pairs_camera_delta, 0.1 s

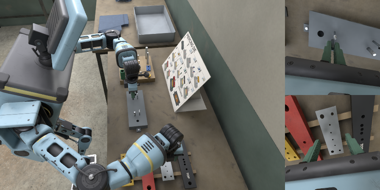R 108 289 902, 1 66 75, 99 -9 7, 66. L -55 0 1166, 1 67 75, 12 74 -66, 8. Base. Camera 1757, -1 -67 -75

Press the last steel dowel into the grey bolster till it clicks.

R: position x=+0 y=+0 z=+0 | L: position x=+0 y=+6 z=+7 rotation rx=+0.1 ry=+0.0 rz=+0.0 grip=-8
